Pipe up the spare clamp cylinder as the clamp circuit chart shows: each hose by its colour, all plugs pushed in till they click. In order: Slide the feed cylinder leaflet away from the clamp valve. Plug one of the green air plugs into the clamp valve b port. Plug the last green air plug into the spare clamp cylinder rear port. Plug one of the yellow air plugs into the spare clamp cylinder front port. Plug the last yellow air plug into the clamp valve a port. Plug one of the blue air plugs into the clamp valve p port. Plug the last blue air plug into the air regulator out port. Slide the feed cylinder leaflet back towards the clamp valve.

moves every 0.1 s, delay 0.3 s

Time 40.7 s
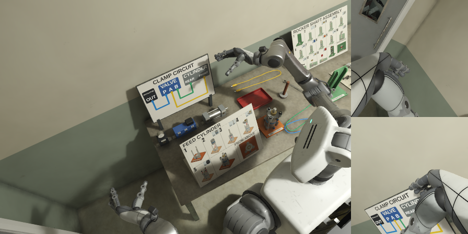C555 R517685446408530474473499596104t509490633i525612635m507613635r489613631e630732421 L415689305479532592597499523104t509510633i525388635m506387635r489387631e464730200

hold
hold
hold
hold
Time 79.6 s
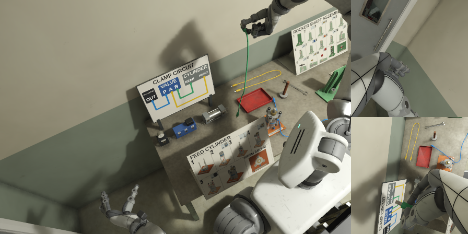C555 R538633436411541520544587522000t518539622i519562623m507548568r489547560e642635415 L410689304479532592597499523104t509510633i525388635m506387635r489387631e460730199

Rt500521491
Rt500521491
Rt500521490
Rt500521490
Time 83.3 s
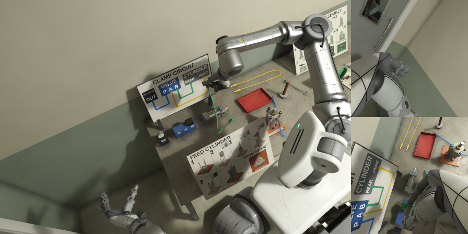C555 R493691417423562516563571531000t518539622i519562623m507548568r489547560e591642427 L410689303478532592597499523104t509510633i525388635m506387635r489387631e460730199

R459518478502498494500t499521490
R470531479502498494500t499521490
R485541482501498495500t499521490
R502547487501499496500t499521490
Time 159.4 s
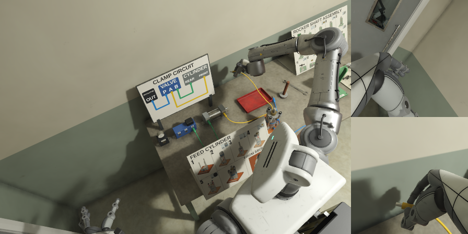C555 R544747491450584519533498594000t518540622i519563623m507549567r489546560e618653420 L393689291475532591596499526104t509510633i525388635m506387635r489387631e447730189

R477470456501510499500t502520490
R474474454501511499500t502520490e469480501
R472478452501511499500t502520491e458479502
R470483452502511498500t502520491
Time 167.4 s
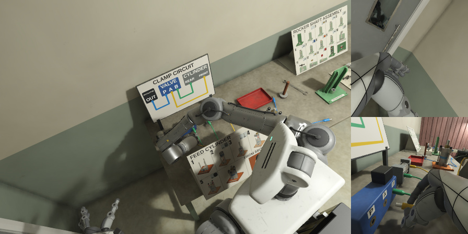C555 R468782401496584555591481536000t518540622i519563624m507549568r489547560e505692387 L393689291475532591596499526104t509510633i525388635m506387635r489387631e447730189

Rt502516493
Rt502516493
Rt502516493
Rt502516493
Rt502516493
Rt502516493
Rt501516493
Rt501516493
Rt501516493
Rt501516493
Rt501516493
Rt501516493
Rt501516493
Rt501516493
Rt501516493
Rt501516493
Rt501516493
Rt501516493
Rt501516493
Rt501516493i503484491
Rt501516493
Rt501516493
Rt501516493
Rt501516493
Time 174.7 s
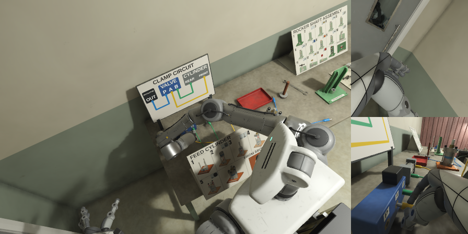C555 R466784408496583556591481536000t518540622i519563623m507549568r489547560e506695387 L393689291475532591596499526104t509510633i525388635m506387635r489387631e447730189

R500498501t501519491i503482490
R499497502t502521490i504480488
R498497503t501522490i503479488
Rt502522490
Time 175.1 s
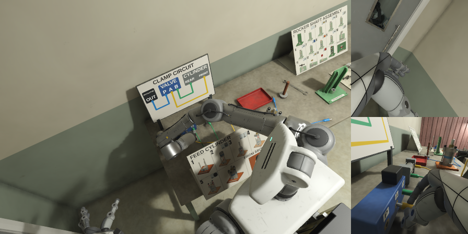C555 R466784408496583556592480535000t518540622i519563623m507549568r489547560e506695388 L393689291475532591596499526104t509510633i525388635m506387635r489387631e447730189

Rt502522490
Rt502522490
Rt502522490
Rt502522490
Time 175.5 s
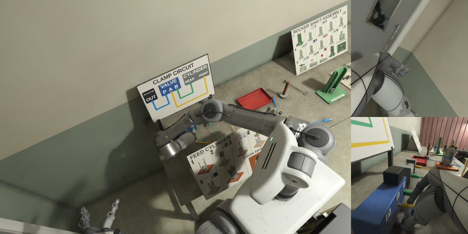C555 R465783408497583556592480535000t518540622i520562623m507549568r489547560e506695387 L393689291475532591596499526104t509510633i525388635m506387635r489387631e447730189

Rt502522490
Rt502522490
R500499503t502522490
R498499506t502522490
R497499508t502522490
R497499508t502522490
R497499510t502522490
R497499511t502522490
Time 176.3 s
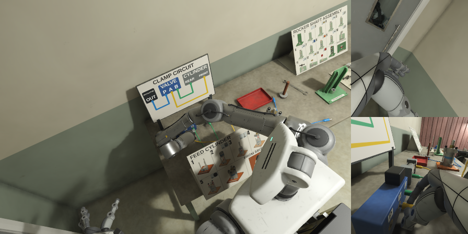C555 R465783409497583555592480535000t518540622i519562623m507549568r489547560e506695387 L393689291475532591596499526104t509510633i525388635m506387635r489387631e447730189

R497499511t502522490e502505501
Rt502522490
R499499506t502521490
R500500503t502522490
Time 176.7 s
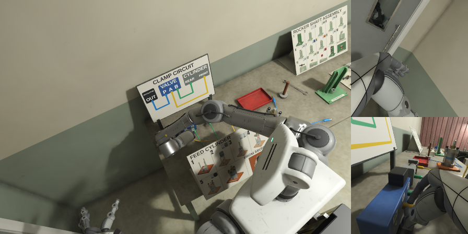C555 R464783411497583555592480535000t518540622i519563623m507549568r489547560e506696387 L393689291475532591596499526104t509510633i525388635m506387635r489387631e447730189

R501500502t502522490
Rt502522490
Rt502522490
Rt502522490
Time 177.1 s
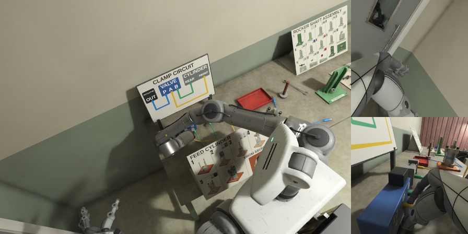C555 R464783411497583556592480535000t518540622i519562623m507549568r489547560e506696387 L393689291475532591596499526104t509510633i525388635m506387635r489387631e447730189

Rt502522490
R501500502t502522490
R502500500t502522490
R503499499t502522490
Rt503522490
R502499499t502522490
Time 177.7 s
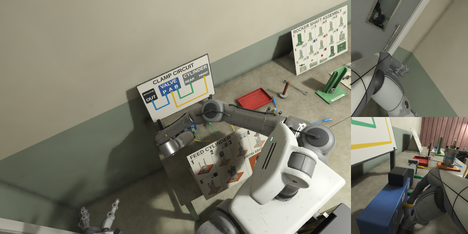C555 R464783411497583556592480535000t518540622i520562623m507549568r489547560e506696388 L393689291475532591596499526104t509510633i525388635m506387635r489387631e447730189

Rt502522490
Rt502521490i503481489
Rt501510496i501490495
R501498500t500499500i499500500
Ri500501500
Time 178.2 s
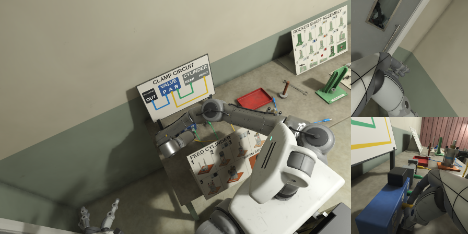C555 R464783411497583556592481535000t518540622i520562623m507549568r489547560e506696388 L393689291475532591596499526104t509510633i525388635m506387635r489387631e447730189

hold
Rt500500499i501500500
Rt500499500i500501500
R501496500t499495500i499505500m500500501r500499501
R501492499t499493500i498508499m500499506r500498505
R500488498i498506500m500498508r500497507
R500485497i499502500m500498508r500497507
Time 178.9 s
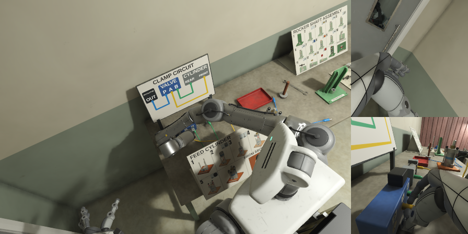C555 R464783411497583556592480535003t517537622i520564624m507549568r489547560e506696388 L393689291475532591596499526104t509510633i525388635m506387635r489387631e447730189

R501480494t500499500m499500506r500499505
R502475490500500501500m499500504r500500504
R504472487499500502500
R505472486499500503500m500500502
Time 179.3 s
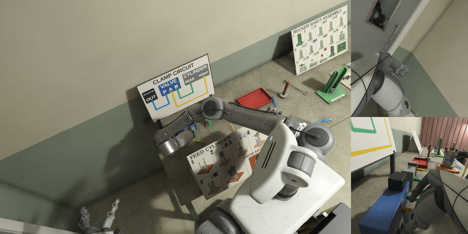C555 R464779410496583556592481535012t516531622i518571623m507547575r489544567e506693389 L393689291475532591596499526104t509510633i525388635m506387635r489387631e447730189

R505480489499500502500
R503490495
hold
hold
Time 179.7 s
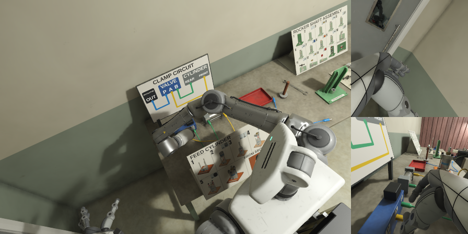C555 R464767405493583555592484536012t516531622i518571623m507546579r489544571e508682392 L393689291475532591596499526104t509510633i525388635m506387635r489387631e447730189

hold
hold
R501499499
hold
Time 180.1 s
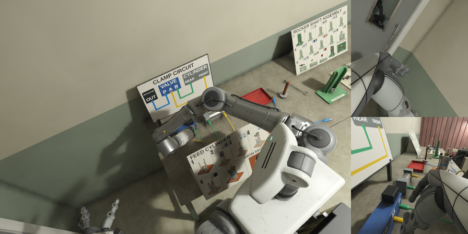C555 R465766404493584555592484535012t516531622i518571623m507547580r489544571e508682392 L393689291475532591596499526104t509510633i525388635m506387635r489387631e447730189

hold
R504498501t500499500i500501500
R515491508e505484507 Le500500499
R527483518e513471516
R537478527500504500500
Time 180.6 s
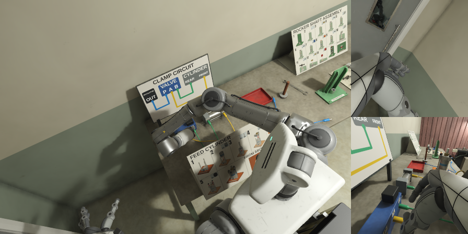C555 R465766404494584555592484535012t516530622i518571623m507547580r489544571e508681392 L393689291475532591596499526104t509510633i525388635m506387635r489387631e447730189

R541478531499508500500e525473526
R541480534499510501500e527472524
R541480535500511501500e528476523
R542482535500512501500e531481524
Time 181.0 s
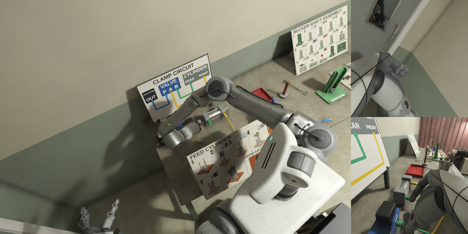C555 R476760411495583555593484533014t516530622i518572623m507547580r489544571e513672398 L393689291475532591596499526104t509510633i525388635m506387635r489387631e447730189

R543484535500513500500e534487525
R544485535500514500500e535491524
R544487533500514501500e536491522
R545488532500515501500e537491520
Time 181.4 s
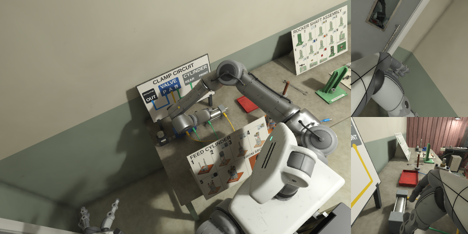C555 R493752425501584555597487518014t516530622i518572623m507547580r489544571e526662408 L393689291475532591596499526104t509510633i525388635m506387635r489387631e447730189

R546489530500516501500e537493518
R548490528500516501500e538495517
R549491527501516501500e538495515
R550493524501517501500
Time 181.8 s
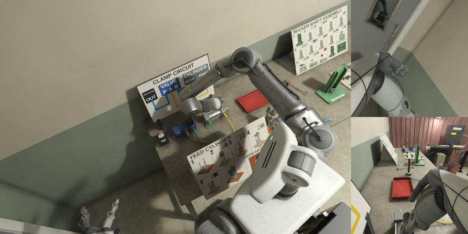C555 R511747438511584554599488498014t516530622i518572623m507547580r489544571e541657417 L393689291475532591596499526104t509510633i525388635m506387635r489387631e447730189

R551494522501518501500
R552495518501519501500
R554496515501519502500
R555498512501519502500
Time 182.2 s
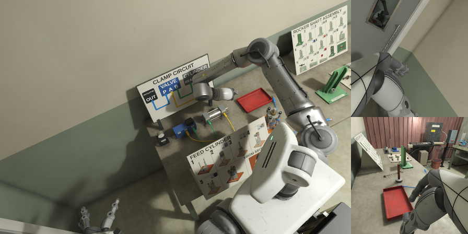C555 R531744448522584550596490475014t516530622i518572623m507547580r489544571e558655423 L393689291475532591596499526104t509510633i525388635m506387635r489387631e447730188

R556499509501519501500
R556501504501519501500
R556502501501519501500e539501501
R556505497501518501500e543503499
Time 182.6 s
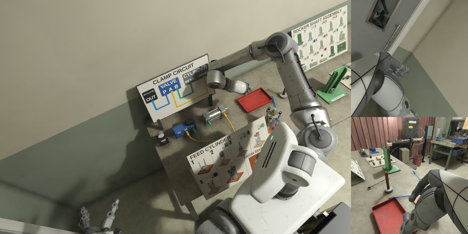C555 R554743454533584544586493450014t516530622i518572623m507547580r489544571e576654426 L393689291475532591596499526104t509510633i525388635m506387635r489387631e447730188

R555506494501518501500e544507498
R554507490501517500500
R554508487501517500500
R553510484501516500500
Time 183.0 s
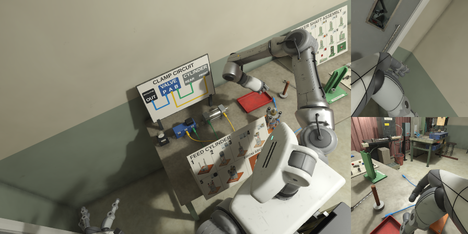C555 R577745453542584536571495429014t516530622i518572623m507547580r489544571e594655426 L393689291475532591596499526104t509510633i525388635m506387635r489387631e447730188

R552512482501516501500
R550514480501515501500
R549515479501514500500
R548516477501512500500
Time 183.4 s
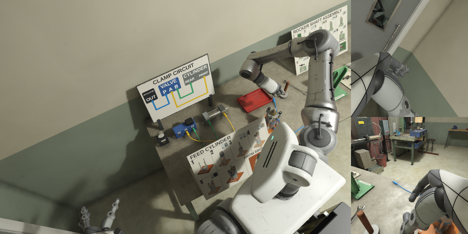C555 R599748447549583526552497415014t516530622i518572623m507547580r489544571e613657423 L393689291475532591596499526104t509510633i525388635m506387635r489387631e447730189

R546517476501512500500
R546519475501511500500
R545522475501510500500e532511483
R544524475501509501500e530512483
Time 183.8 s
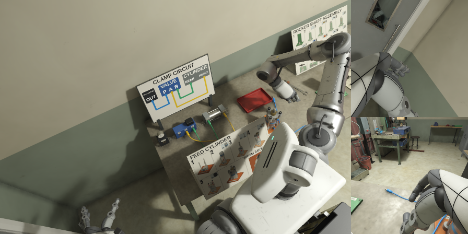C555 R619755437553583518535499406014t516530622i518572623m507547580r489544571e629659417 L393689292475532591596499526104t509510633i525388635m506387635r489387631e447730189

R543525476500508501500e528513483
R541527477500505500500
R539529479
R533527483
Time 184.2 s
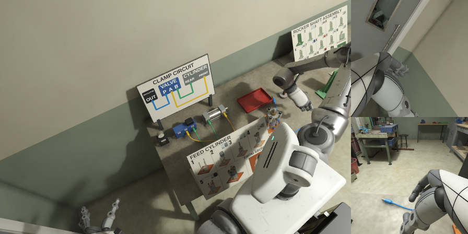C555 R637765427555583512521500402014t516530622i518572623m507547580r489544571e642663410 L393689291475532591596499526104t509510633i525388635m506387635r489387631e447730189

R526523487
R515513493
R505504497
hold
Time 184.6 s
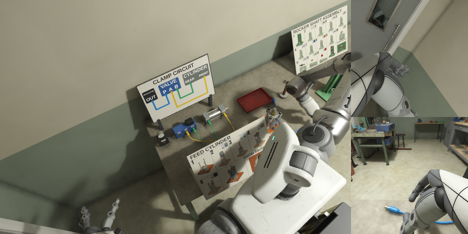C555 R652776419555583510518499402014t516530622i518572623m507547580r489544571e648667406 L393689292475532591596499526104t509510633i525388635m506387635r489387631e447730189

hold
hold
hold
R499499499
hold
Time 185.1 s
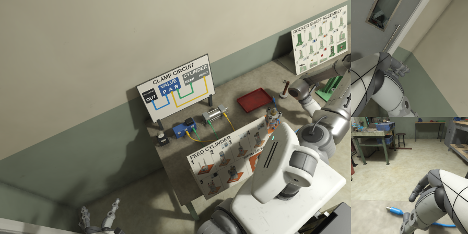C555 R654779418555583510518500402014t516530622i518572623m507547580r489544571e649668406 L393689292475532591596499526104t509510633i525388635m506387635r489387631e447730189

hold
hold
R510508499
R520516498
R524521498501499500500
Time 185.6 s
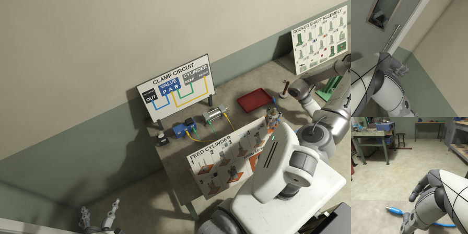C555 R654779418555583510518500402014t516530622i518572623m507547580r489544571e649668406 L393689292475532591596499526104t509510633i525388635m506387635r489387631e447730189

R520520498
R514517498
R509514499
R504511499500499501500
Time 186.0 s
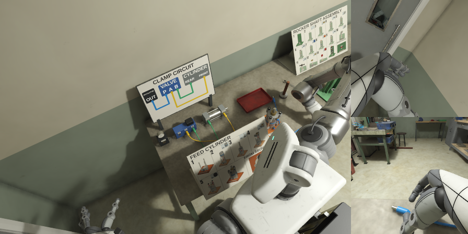C555 R661785417555583510519500402014t516530622i518572623m507547580r489544571e648671406 L393689292475532591596499526104t509510633i525388635m506387635r489387631e447730189

R502509499
hold
R500503499
Rt500503500i500497499m500500499r500500499
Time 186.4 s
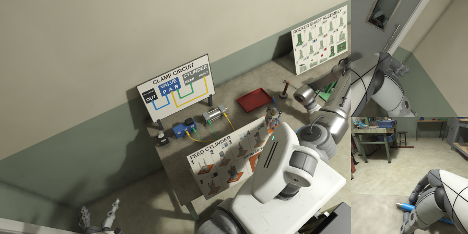C555 R664791417555583511519500402014t516530622i518572623m507547580r489544571e647675408 L393689292475532591596499526104t509510633i525388635m506387635r489387631e447730189

Rt500506500i500494499m500500496r500500497
Rt500508499i501492498
Rt501514497i502487495m500500496r500500497
Rt502520493i504482491m500500497r500500497
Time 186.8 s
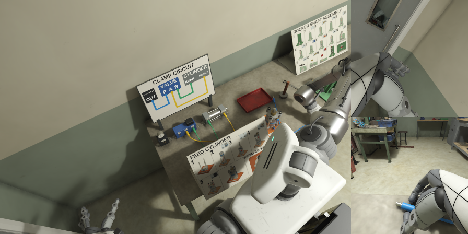C555 R664791417554583511519500402012t517531621i518570622m507547580r489544570e647676408 L393689291475532591596499526104t509510633i525388635m506387635r489387631e447730189

Rt501518494i503484492m500500497r500500497
Rt501518495i502484493m500500497r500500497
Rt501518494m500500497r500501497
Rt501518494i503483492m500500497r500501497
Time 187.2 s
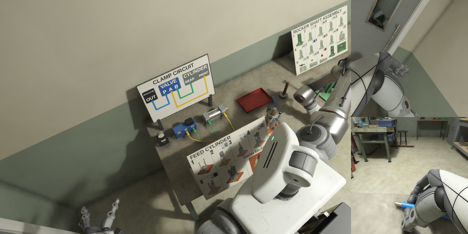C555 R664792417554583511519500402000t518539619i522562620m507547574r489544566e647676408 L393689291475532591596499526104t509510633i525388635m506387635r489387631e447730189

Rt501518493m500500497r500501497
R501499500t501518493m500501498r500501498
R500495500t501518493m500501498
R500489500501500500500t501518493m500501499r500501499
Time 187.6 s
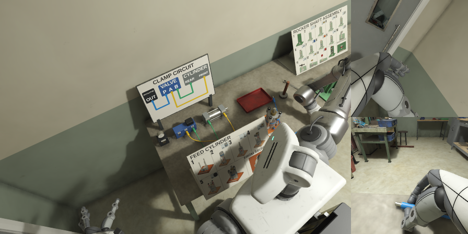C555 R664792417554583511519500402000t518539620i519562621m507547570r489545562e647676408 L393689291475532591596499526104t509510633i525388635m506387635r489387631e447730189

R499483500t501513495i502488494m500501498
R497478500502499500500t500508498i501493497r499501498
R495474502503498500500t500506498i501495498m500501499r500501499
R492470505505498500500t500506498
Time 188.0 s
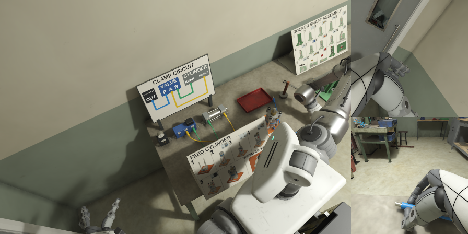C555 R664789417554583512520501402000t518539621i519562622m507548568r489546561e648674407 L393689292475532591596500526104t509510633i525388635m506387635r489387631e447730189

R489466507507498500500t501509497i502492496
R486462509508497500500t501511496i502489495m500500501r500500501
R484458511509496501500t501514495i502487493
R481457513511495501500t501515494i502485492
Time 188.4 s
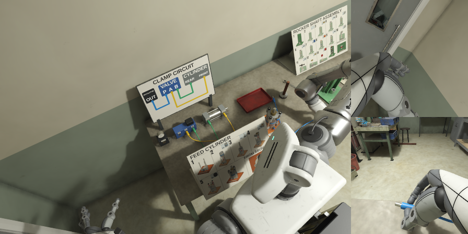C555 R661778419553583518522506403001t518538621i519563622m507549567r489547559e652667402 L393689292475532591596500526104t509510633i525388635m506387635r489387631e447730189

R478457514512495502500t501518493i503484491
R476458516513495502500t502518492i504483490
R474459519515495502500t502520491i504481489
R473460520515494503500t502520491
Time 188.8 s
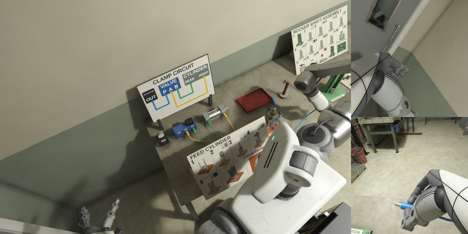C555 R654761425551580532528520406000t518539621i519562622m507549568r489547560e659659392 L393689291475532591596500527104t509510633i525388635m506387635r489387631e447730189

R472460520515493504500t502520492
R473460519514492504500t502520492
R474460520513492504500t502520491
R474459520511491504500t502520491
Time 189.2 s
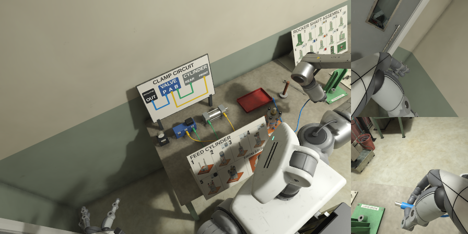C555 R642742435543573554535542416000t518539621i519562622m507549568r489547560e663655383 L393689292475532591596499526104t509510633i525388635m506387635r489387631e447730189

R475458520510489504500t502520491
R477458520508488504500t502520491e504502495
R478458520507487504500t502520491
R478457520506486503500t502520491
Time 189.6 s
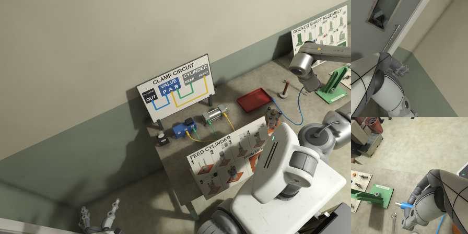C555 R632727443533565568541555427000t518539621i519562622m507549568r489547560e664654381 L393689292475532591596499526104t509510633i525388635m506387635r489387631e447730189

R479456520505484503500t502520491
R479455520504483503500t502520491
R480455520504482503500t502520491
R481455520503482502500t502520491
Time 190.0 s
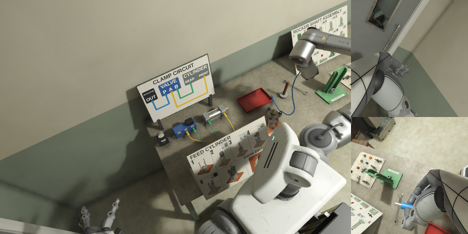C555 R622710453515560578550563442000t518539621i519562622m507549568r489547560e665654380 L393689292475532591596499526104t509510633i525388635m506387635r489387631e447730189

R481455521503482502500t502520491
R480455521502482502500t502520491
R480456520503482503500t502520491
R481456520502482503500t502520491
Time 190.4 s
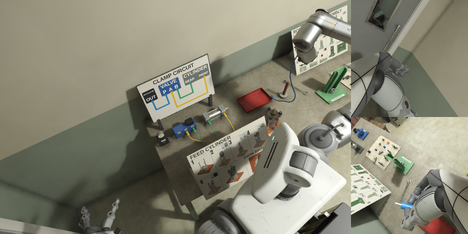C555 R613691462493557582561567458000t518539621i519562622m507549568r489547560e664653380 L393689291475532591596499526104t509510633i525388635m506387635r489387631e447730189

R481455520502482503500t502520491
R480456519502482503500t502520491
R479458517502483503500t502520491
R476461513502485503500t502520491
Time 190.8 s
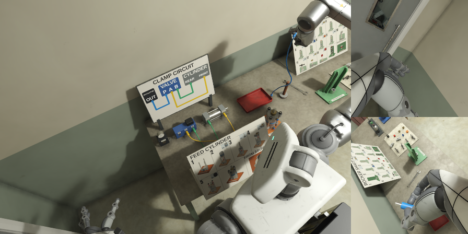C555 R604673471470555578567570476000t518539621i519562622m507549568r489547560e661651384 L393689292475532591596499526104t509510633i525388635m506387635r489387631e447730189

R474465508502486503500t502520491
R471470503501488502500t502520491
R468474499501490502500t502520491e482488513
R465479494500492502500t502520491
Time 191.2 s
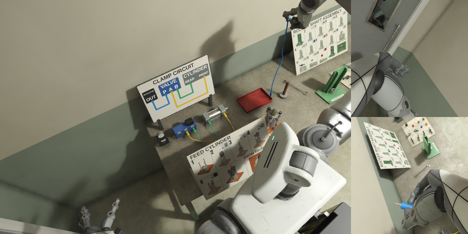C555 R594656477451553569568573492000t518539621i519562622m507549568r489547560e656648391 L393689292475532591596500526104t509510633i525388635m506387635r489387631e447730189

R462482488500493501500t501518492i503483491
R460488483500495501500t501513495i503487494m500500499r500500499
R459492479500496501500t500508497i501492497
R462496478t500508497
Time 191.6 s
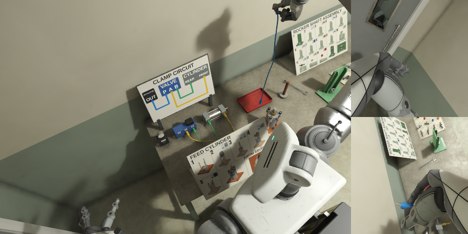C555 R578646476440552561566575502000t518539621i520562622m507549568r489547560e646643398 L393689292475532591596499526104t509510633i525388635m506387635r489387631e447730189

R465497479499498500500t500509497
R470498481t500509497
R474499483
R479499486e488492504
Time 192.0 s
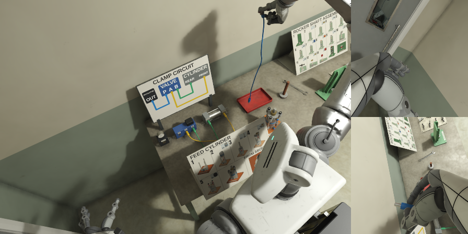C555 R563644469437551559566575505000t518539622i520563623m507549567r489547559e641640401 L393689292475532591596499526104t509510633i525388635m506387635r489387631e447730189

R484499489500499500500
R489498492
R494499495
R498499497
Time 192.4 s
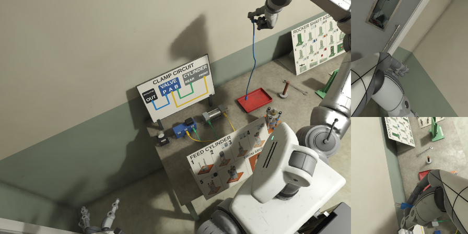C555 R551644463437552558566575505000t518539622i519563623m507549567r489547559e634637404 L393689291475532591596499526104t509510633i525388635m506387635r489387631e447730189

hold
R501499499
hold
hold
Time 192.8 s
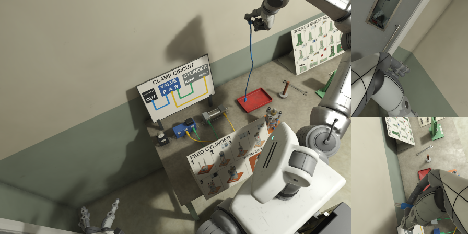C555 R549644462437552557566575505000t518539622i519563623m507549567r489547559e633636405 L393689291475532591596499526104t509510633i525388635m506387635r489387631e447730189

hold
hold
R502500499
hold
